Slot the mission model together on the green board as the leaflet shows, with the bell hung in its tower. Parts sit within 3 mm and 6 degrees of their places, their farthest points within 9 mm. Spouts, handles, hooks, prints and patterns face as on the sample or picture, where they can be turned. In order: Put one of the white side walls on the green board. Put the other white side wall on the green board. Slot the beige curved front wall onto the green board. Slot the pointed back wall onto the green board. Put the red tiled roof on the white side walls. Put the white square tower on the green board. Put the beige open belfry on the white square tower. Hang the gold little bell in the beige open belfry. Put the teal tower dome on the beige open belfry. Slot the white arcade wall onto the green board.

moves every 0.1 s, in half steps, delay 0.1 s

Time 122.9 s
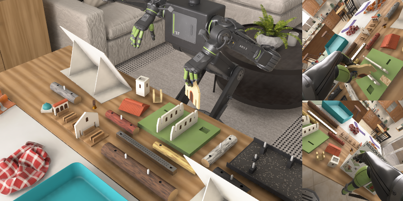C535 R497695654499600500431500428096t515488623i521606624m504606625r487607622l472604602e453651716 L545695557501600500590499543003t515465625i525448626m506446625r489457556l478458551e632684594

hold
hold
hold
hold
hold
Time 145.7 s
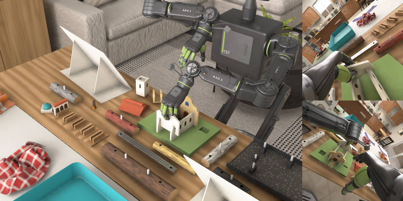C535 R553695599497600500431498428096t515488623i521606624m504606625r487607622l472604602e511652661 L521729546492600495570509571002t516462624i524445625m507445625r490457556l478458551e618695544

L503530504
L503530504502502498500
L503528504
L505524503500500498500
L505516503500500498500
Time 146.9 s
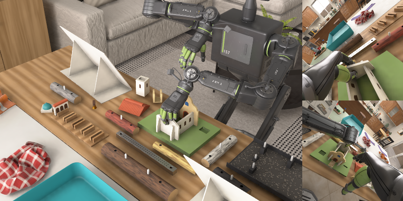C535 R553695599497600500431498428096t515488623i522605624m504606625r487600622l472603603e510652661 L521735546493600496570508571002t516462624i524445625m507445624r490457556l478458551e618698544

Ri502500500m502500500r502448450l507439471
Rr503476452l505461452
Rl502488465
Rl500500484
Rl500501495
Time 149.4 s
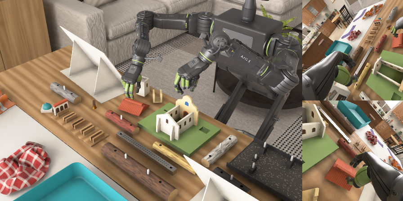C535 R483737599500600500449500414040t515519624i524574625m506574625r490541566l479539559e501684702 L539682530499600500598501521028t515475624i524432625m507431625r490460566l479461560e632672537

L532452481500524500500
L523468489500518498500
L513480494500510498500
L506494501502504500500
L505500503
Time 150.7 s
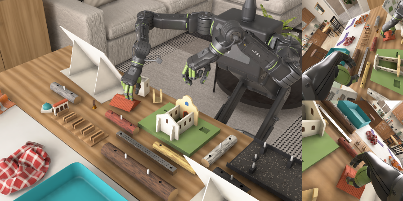C535 R484737599500600500449500414040t515519624i524574625m506574625r490541566l479539559e501684702 L545673525500600501600500504028t515475624i524432625m507431625r490460566l479461560e633668537

R505500503
hold
R499498506
R484490514
R467484525500500498500
R456484532
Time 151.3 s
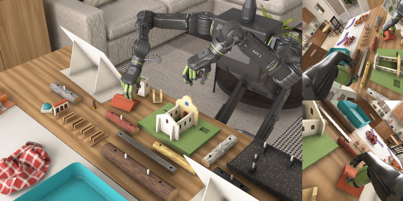C535 R481736601500600500449500414040t515519624i524574625m506574625r490541566l479539559e502684704 L545673525500600501600500505028t515475624i524432625m507431625r490460566l479461560e633668537

R454490535498502498500
R469506524
R488518514
R499516504
hold
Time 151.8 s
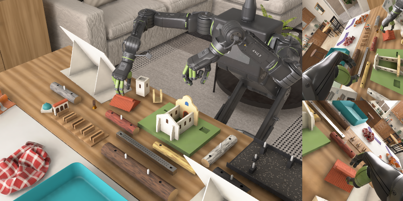C535 R472736606501600499448500414040t515519624i524574625m506574625r490541566l479539559e503685708 L545673525500600501600500504028t515475624i524432625m507431625r490460566l479461560e633668537

R504500501
hold
hold
R504512501t500503500i500498500m500497500
R506524499t500505500i500495500m500495500
R506530499t500505500m500495500
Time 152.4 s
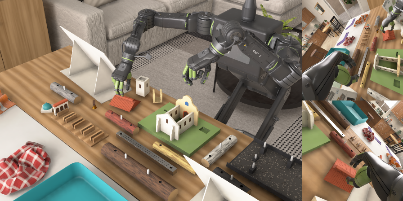C535 R472738606501600499448500414037t515521625i524573625m506572625r490541566l479539559e503685708 L545673525500600501600500504028t515475624i524432625m507431625r490460566l479461560e633668537

R504530501t500505500i500495500m500495500
R505528503502500500500t500504500i500495500m500495500
R505522503t500504500i500495500m500495500
R504512501t500505500i500495500m500495500
Rt500505500i500495500m500495500
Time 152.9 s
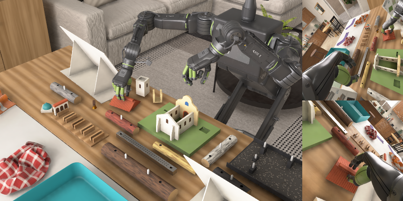C535 R472745606501600500448501414022t515528625i524565625m506564625r490541566l479539559e502687707 L545673525500600501600500504028t515475624i524432625m507431625r490460566l479461560e633668537

Rt500505500i500495500m500495500
Rt500505500i500495500m500495500
Rt500505500i500495500m500494500
Rt500500499i500494500m500494500
Rt500500499i500500499m500493499
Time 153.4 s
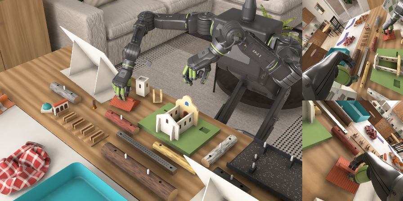C535 R472745606501600500448500414012t515532625i524558626m506559627r490541566l479539559e502687707 L545673525500600501600500504028t515475624i524432625m507431625r490460566l479461560e633668537

R504500501t500508498i499498499m500496498
Rt500514497i499496498m500496497r500500499l500500499
R504498501m500496497r500500497l500500498
Rt500513497i499494499m500494497l500500497
R504494501t501513496i499494498m499493496r500500497
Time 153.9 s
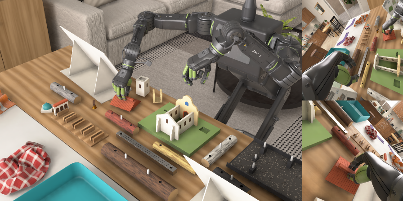C535 R472745606501600500448501414010t515532625i524557625m507557626r490541564l479539558e502687707 L545673525500600501600500504028t515475624i524432625m507431625r490460566l479461560e633668537

R504482501t501514496i499493498m499492496r500500497l500500498
R504472501t501516495l500501498
R504464501t501517495i498492497r499501497l500501498e491492463
R502460502t502518494m499491496l500501498e491490463
R502466502e491494463
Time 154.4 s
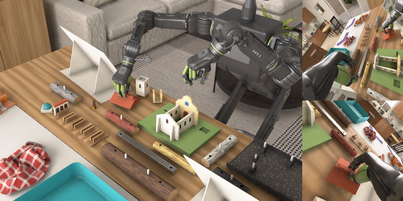C535 R472738606501600500448501414009t515533625i524557626m506557626r490541559l479540554e502684707 L545673525500600501600500504028t515475624i524432625m507431625r490460566l479461560e633668537

R504476501500500500500t502520493i498491496r500501498l500501498e491500461
R504486501e491504461
Re491506461
Ri499490496r500501498l500501499
R504500501
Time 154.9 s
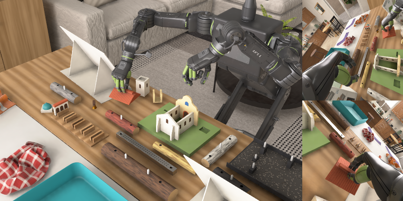C535 R472734606501600500449500414009t515533625i523557625m506557626r490542557l478541552e503684708 L545673525500600501600500505028t515475624i524432625m507431625r490460566l479461560e633668537

R506496501
R513482494500494500500
R522464487500488500500
R537454473500478500500
R551454463500470500500
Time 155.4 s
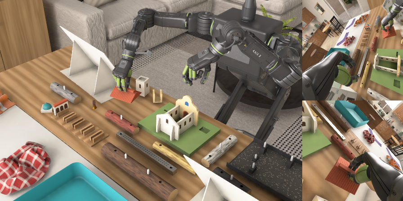C535 R475729604501600500454500411009t515533625i524557625m506557626r490543556l478542551e502682706 L545673525500600501600500504028t515475624i524432625m507431625r490460566l479461560e633668537

R560458455500464498500e488488427
R560462455500462498500
R560462455498464500500
R562464455498464500500
R562464455500462500500
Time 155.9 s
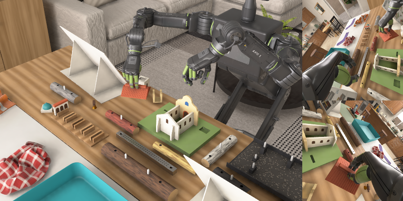C535 R490718592502600500486500401009t515533625i524557625m506557626r490543556l478542551e500679695 L545673525500600501600500504028t515475624i524432625m507431625r490460566l479461560e633668537

R560466455500462498500
R560464455498464498500
R560466455500464500500
R560464455500462500500e508492400
R562464455498462498500e513494401
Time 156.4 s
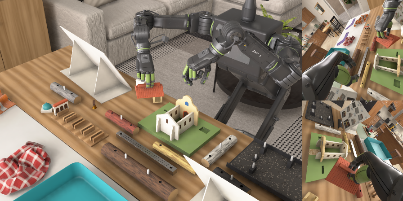C535 R506709580502600500522500402009t515533625i524557625m506557626r490543556l478542551e500676679 L545673525500600501600500504028t515475624i524432625m507431625r490460566l479461560e633668537

R561466457498464498500e517496401
R561468457498464500500
R561470457498464500500i497489496m500491496
R561474457500464500500
R557482460500466500500
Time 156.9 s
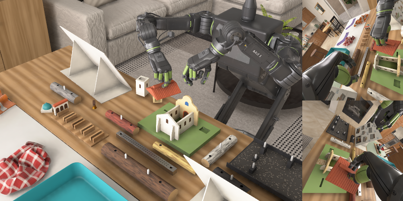C535 R521700567503600500554498416009t515533625i523557625m506557626r490543556l478542551e504673661 L545673525500600501600500505028t515475624i524432625m507431625r490460566l479461560e633668537

R554492464498468500500
R545508472498472500500
R537518477500478500500
R525528489500486500500
R514530496
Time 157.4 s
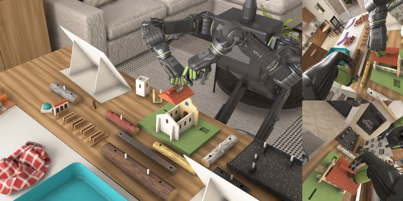C535 R533701558503600500574498433009t515533625i523557625m506557626r490543556l478542551e510675648 L545673524500600501600500505028t515475624i524432625m507431625r490460566l479461560e633668537

R506520503498498500500
Re518504469
hold
hold
R506508503500500500500
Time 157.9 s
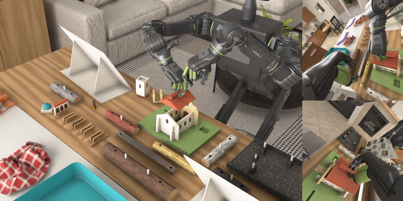C535 R533705558503600500575497434009t515533625i523557625m506557626r490543556l478542551e509675648 L545673525500600501600500505028t515475624i524432625m507431625r490460566l479461560e633668537

R505520503
R505526505
R505524507
R507526507
R507524507
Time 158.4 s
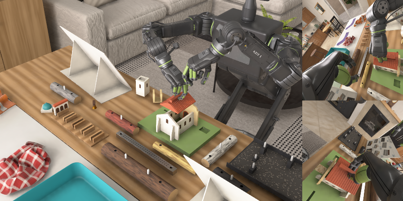C535 R534710558504600500575497434009t515533625i523557625m506557626r490543556l478542551e509679649 L545673525500600501600500505028t515475624i524432625m507431625r490460566l479461560e633668537

R505526507
R503528506
R503530504m500492497
R503530504
R503528504
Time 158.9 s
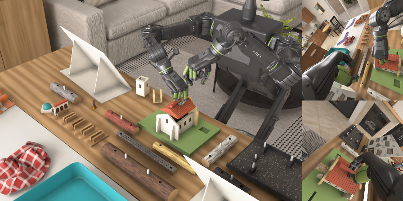C535 R534718558504600500575497434009t515533625i523557625m506557626r490543556l478542551e508683650 L545673525500600501600500505028t515475624i524432625m507431625r490460566l479461560e633668537

R503526506
R507524505
R509522505
R506510501
hold
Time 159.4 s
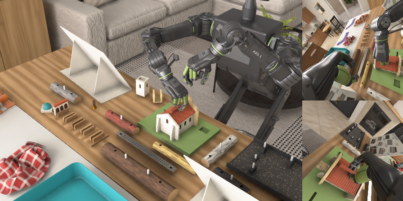C535 R534724558504600500575497434009t515533625i523557625m507556626r490543556l478542551e508686650 L545673525500600501600500505028t515475624i524432625m507431625r490460566l479461560e633668537

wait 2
R503502504t501510497i500494498m500496498
R503500504t499500500i500500501m500499500
R503498504t500498500i500502500m500502500
R503494504t500496500i500504500m500504500
R501478504500502500500t500491499i500511499m500513499r500499502l500499501e516488472
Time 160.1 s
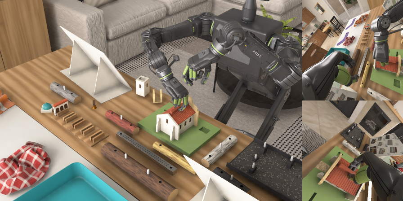C535 R535724557504600500575497434013t515530625i523558626m507558626r490543556l478542551e508686650 L545673525500600501600500505028t515475624i524432625m507431625r490460566l479461560e633668537

R499458508500504500500t500481499i500521499m500523499r500497503l501497503e515480474
R489444526500514502500t500473499i500528500m499530499r500498506l500499503
R478444547500524502500t500480500i500523500r500499504l501499505
R468460561500532500500l501499504
R463482568500536500500r500500502l501499504
